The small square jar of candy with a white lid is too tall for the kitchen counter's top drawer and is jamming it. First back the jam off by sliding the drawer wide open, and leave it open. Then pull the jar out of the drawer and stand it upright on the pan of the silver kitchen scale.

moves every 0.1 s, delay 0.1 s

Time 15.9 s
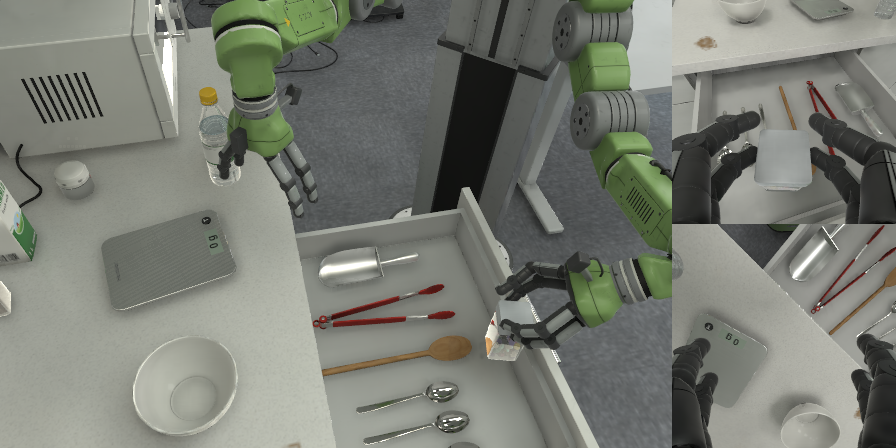C550 R474654398500600499584500445126t518426647i518574647m482574647r482426647e504608469 L567679356419559505506500600043t518529646i518471646m482470647r482530647e614646430

R481469499494502503500 L458493515499496500500
R477462499494502503500 L451492517500495500500r500490497
R475458499493503504500 L447492518500495501500
R475458498493503504500 L447492518500495501500
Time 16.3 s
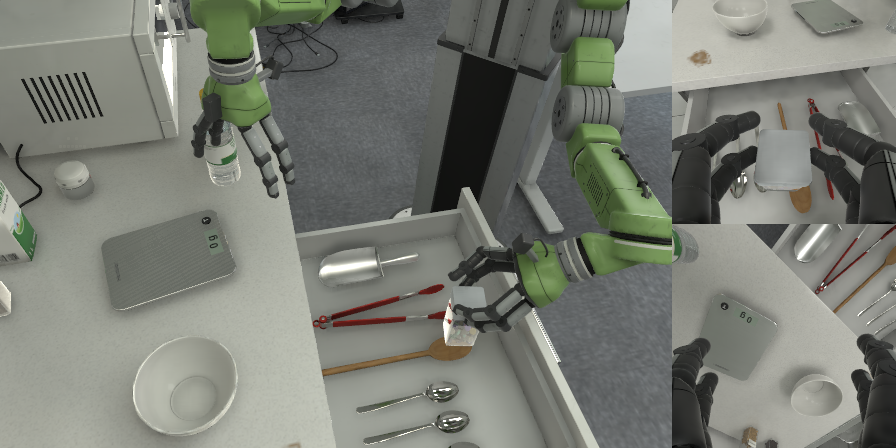C550 R465640397495599491582499443126t518426647i518574647m482574647r482426647e501603469 L548676362420559500500500600043t518529646i518471646m482470647r482530647e608650437

R475458497493503504500 L447492518500495501500r500490498
R475457497493503504500 L447492517499495500500m500511498
R475457497493503505500 L447492518499495500500r500489498
R475458498493502505500 L447491518500495501500
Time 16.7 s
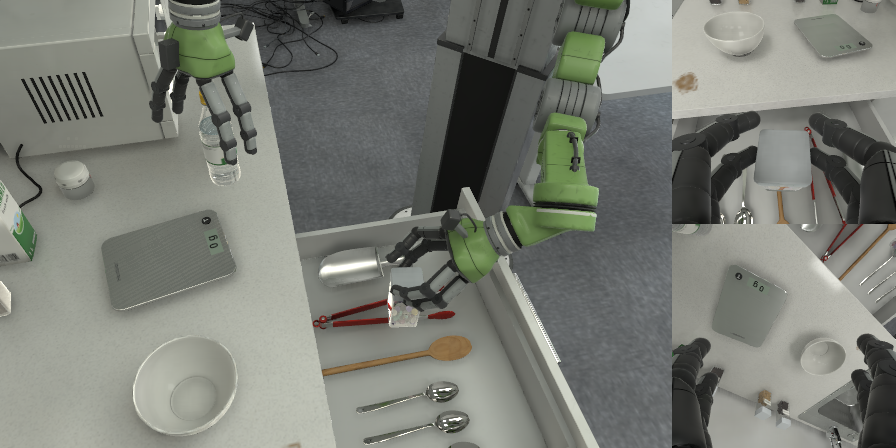C550 R453622395489598481579497439126t518426647i518574647m482574647r482426647e496594468 L524673369420560494493500600043t518529646i518471646m482470647r482530646e602651443

R478461499493502504500 L447492518500495501500
R481466499494502503500 L446492518500495501500
R485474499495502503500 L447492518500495500500m500512497
R490481500 L447491517499495500500r500488498
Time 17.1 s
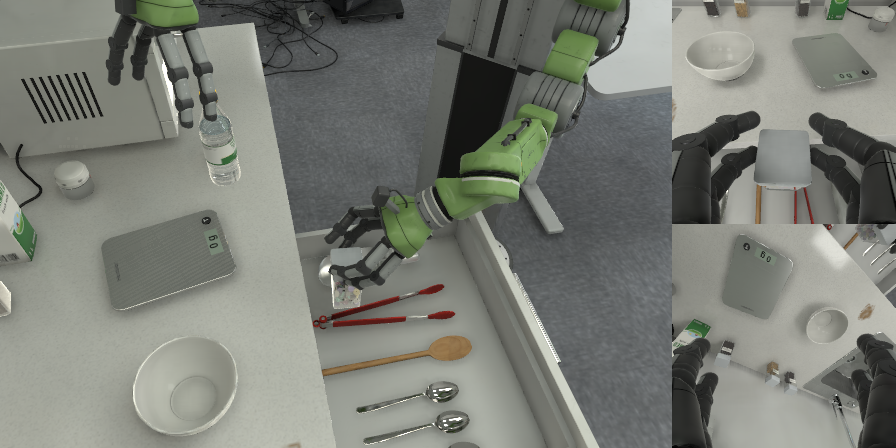C550 R444606393483595473578496437126t518426647i518574647m482574647r482426647e491585467 L501670376420559489486500599043t518529646i518471646m482470647r482530646e594651445

R495489500498501501500 L447491517499495501500
L447492518500494501500
R501498501 L447492518500494500500
L448491517499495500500
